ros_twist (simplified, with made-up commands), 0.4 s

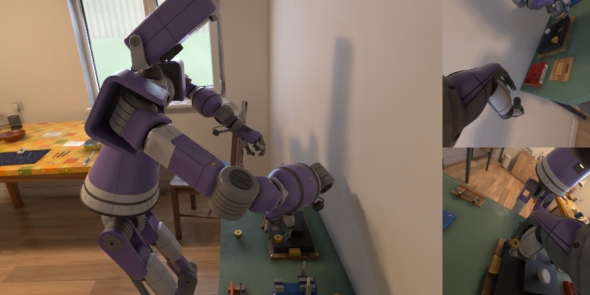R 402 -179 61, 0 0 -100, -98 20 0, 18, tips 15 30 124, 24 63 125, 6 63 125, -10 43 56. L 390 248 138, 34 6 -94, -71 67 -22, 10, tips 18 -29 107, 18 -64 108, 6 -44 74, -10 -41 66. Base. Camera 266 -961 686, -2 92 -38, 100 -1 -6

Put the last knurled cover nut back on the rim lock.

right_twist: {linear: {x: -0.002, y: 0.000, z: -0.002}, angular: {x: 0.00, y: -0.01, z: -1.28}}
right_gripper: {position: 0.003}
right_thumb: {thumb_x: 0.000, thumb_y: 0.000, thumb_z: 0.000}
right_index: {index_x: 0.000, index_y: 0.000, index_z: 0.000}
right_middle: {middle_x: 0.000, middle_y: 0.000, middle_z: 0.000}
right_ring: {ring_x: 0.000, ring_y: 0.000, ring_z: 0.000}
left_twist: {linear: {x: 0.000, y: 0.000, z: 0.000}, angular: {x: 0.00, y: 0.00, z: 0.00}}
left_gripper: {position: 0.010}
left_thumb: {thumb_x: 0.000, thumb_y: 0.000, thumb_z: 0.000}
left_index: {index_x: 0.000, index_y: 0.000, index_z: 0.000}
left_middle: {middle_x: 0.000, middle_y: 0.000, middle_z: 0.000}
left_ring: {ring_x: 0.000, ring_y: 0.000, ring_z: 0.000}
cmd_vel: {linear: {x: 0.000, y: 0.000}, angular: {z: 0.000}}
